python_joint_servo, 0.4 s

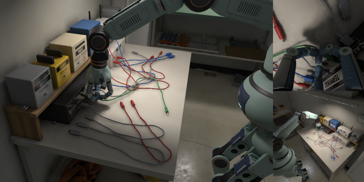R joints -16 64 54 -3 54 15, 646 190 23, 6 0 -100, 100 6 6, 0, tips 0 -6 132, 9 3 132, -3 2 133. Torso joints 307. Base. Camera 324 915 565, 19 -82 -54, -97 -25 4
arm.servo_j([-0.284, 1.121, 0.939, -0.053, 0.934, 0.255])
arm.gripper.move(0.000)
arm.move_thumb(0.000, -0.006, 0.132)
arm.move_index(0.009, 0.003, 0.132)
arm.move_middle(-0.003, 0.002, 0.133)
torso.move(0.307)
base.move(0.000, 0.000, 0.000)

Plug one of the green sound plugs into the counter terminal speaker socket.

arm.servo_j([-0.277, 1.172, 0.830, -0.050, 0.988, 0.246])
arm.gripper.move(0.029)
arm.move_thumb(0.000, 0.017, 0.110)
arm.move_index(-0.020, -0.012, 0.098)
arm.move_middle(0.024, -0.014, 0.095)
